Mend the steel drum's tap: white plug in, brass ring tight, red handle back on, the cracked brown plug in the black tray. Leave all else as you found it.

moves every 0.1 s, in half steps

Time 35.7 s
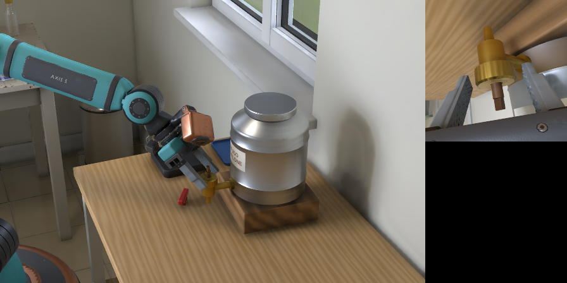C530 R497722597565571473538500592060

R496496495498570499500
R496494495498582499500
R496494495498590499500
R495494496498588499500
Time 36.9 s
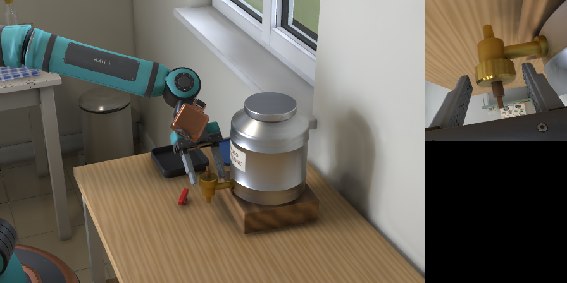C530 R497722596528571435592500539056

R497498500500496500460
R497496500500482500460
R496496499500464500490
R497494500500438500490
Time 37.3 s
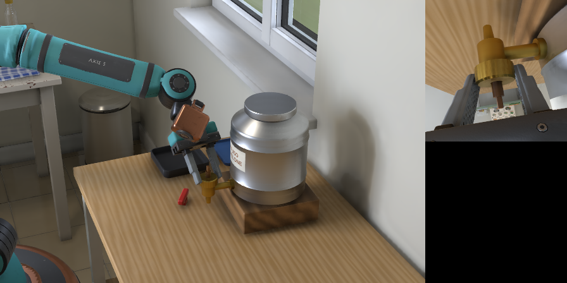C530 R497722597535571439587500550042

R497492500500418500490
R500492500500414500500
R500492500500418500500
R500492500500426500500
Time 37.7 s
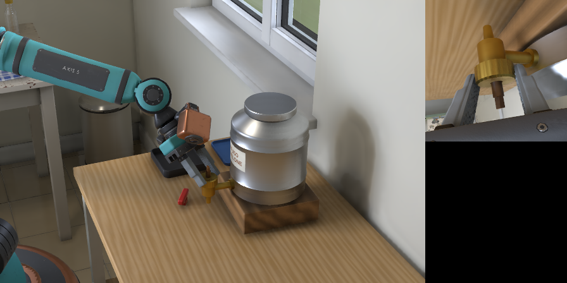C530 R497722597556571458561500580042

R500492500498434499500
R500492500498438499500
R502494501498442499500
R502494501498442499500
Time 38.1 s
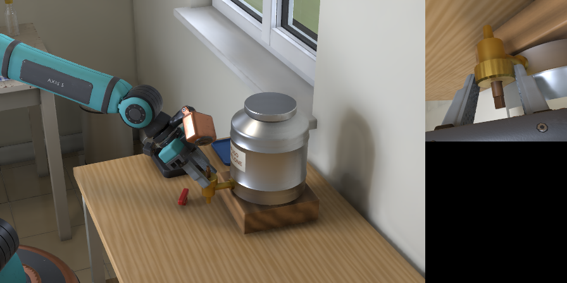C530 R498722597568572483525500597042

R502492501498440499500
R503492502500438497500
R503492502500430497500
R503490502500424497500
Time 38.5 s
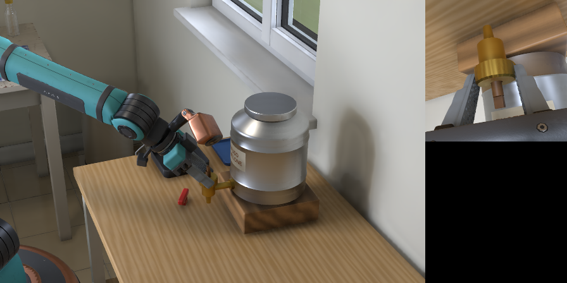C530 R498722598569572507491500600042

R503490502500412497500
R500490500500400497500
R499492502501390496500
R495496504502384497500
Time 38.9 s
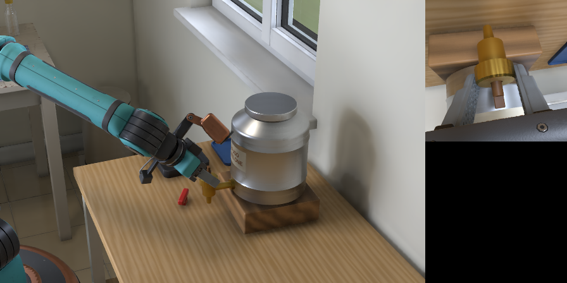C530 R498722599556572541442500581042

R494496505502394497500
R494496505502416497518
R496496505502444497500
R498498503501468498500
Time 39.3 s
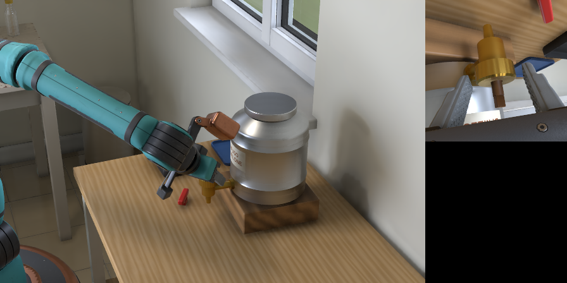C530 R497722599534571562413500548060

R499498502501500498500
R500498500500536500500
R501498498500572500500
R501496498500598500500
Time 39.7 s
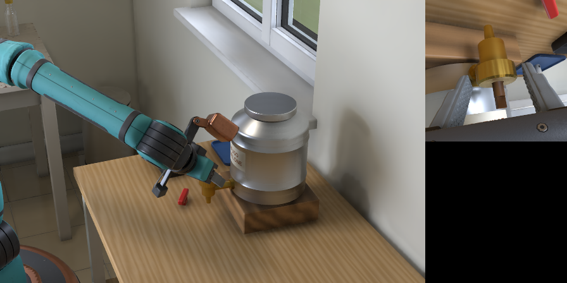C530 R497722599545571554423499564060

R501496496498612499500
R501496496498616499500
R499496494500610497500
R499494494498596496500
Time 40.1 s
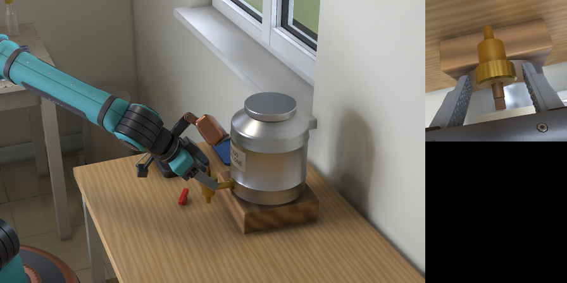C530 R498722598567572520473499596060

R498494496498584496500
R498494496498574496500
R498494499498566496500
R498494499500560497500
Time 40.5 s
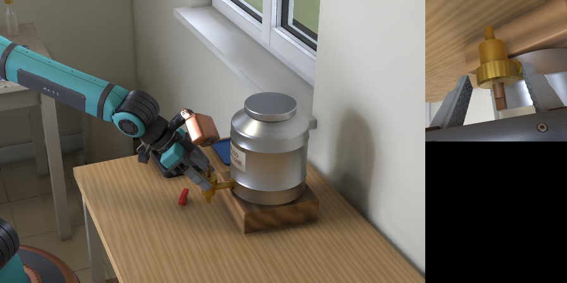C530 R497722598569571491513500599060

R498494499498556499500
R498494499498556499500
R498494496498560499500
R498496496498564499500
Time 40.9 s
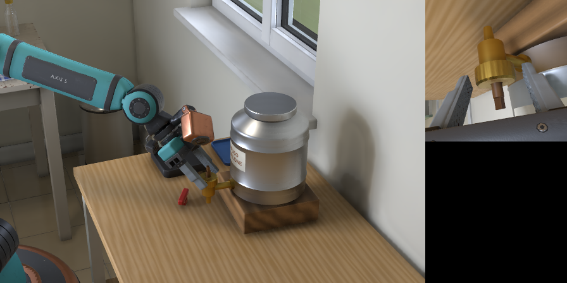C530 R497722597563572471542500591060

R496496495498572499500
R496494495498582499500
R496494495498590499500
R495494496498588499500
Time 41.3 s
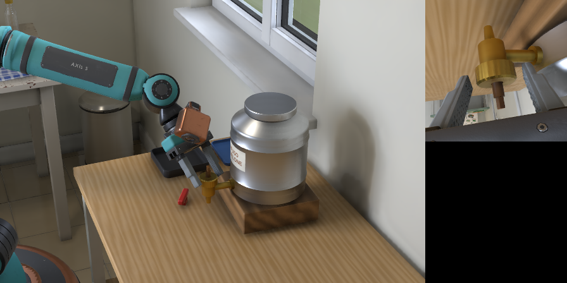C530 R497722597545572447576500565060

R495494496497578498500
R494496498498554499500
R494498498498532499500
R496498499
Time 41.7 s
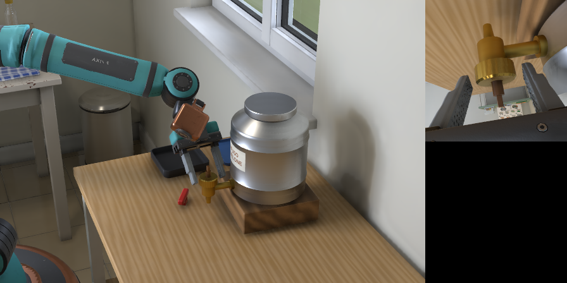C530 R497722596529571435591500541060

hold
hold
hold
R497498500500498500460
R497498500502494501460
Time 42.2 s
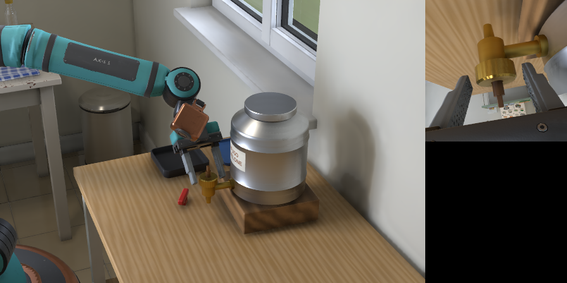C530 R497722596528570435592500539060

R497496500502482501460
R497496500500464500500
R499494502500440500500
R500492503500418500500
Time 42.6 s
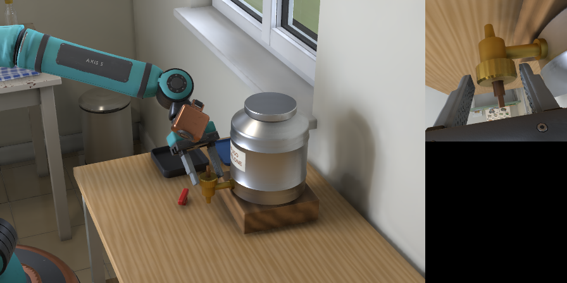C530 R496722596535571439587500550054

R500492500500412500460
R503492500501416498490
R503492500500424497490
R502492501500432497490
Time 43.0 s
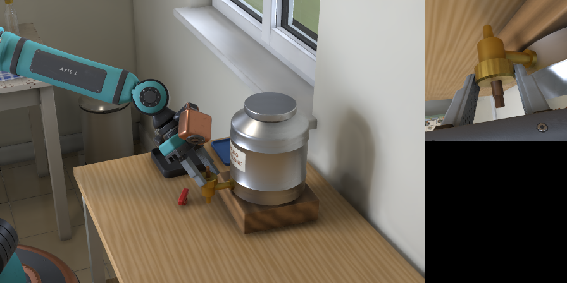C530 R497722597559572464552500586042

R502494501497438498500
R502494501497440498500
R502494501498440499500
R503494502498440499500
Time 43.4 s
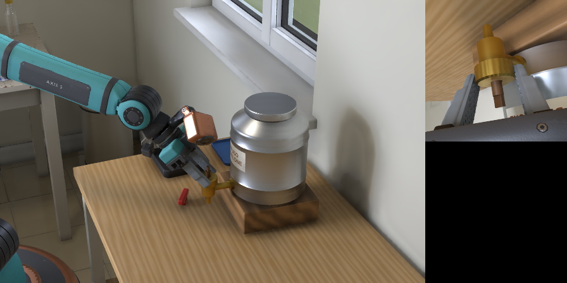C530 R498722598568572486520499598042

R503492502500436497500
R503492502500428497500
R503490502500420497500
R503490502500410497500
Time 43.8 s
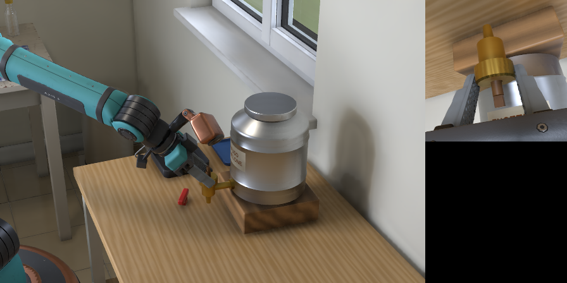C530 R498722598568572512483499599042

R502492501501398496500
R498494503501388496500
R496498505501386496500
R494498505504400495500
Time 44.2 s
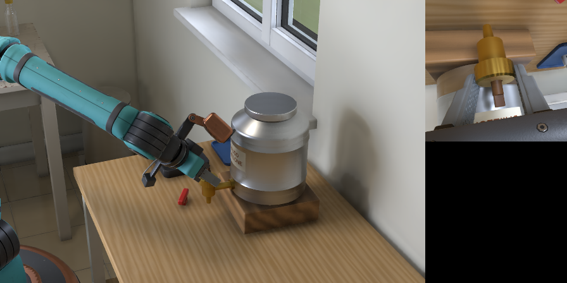C530 R497722599551572547433499574042

R494498505502420497518
R496498505502448497500
hold
R499496502500508500500
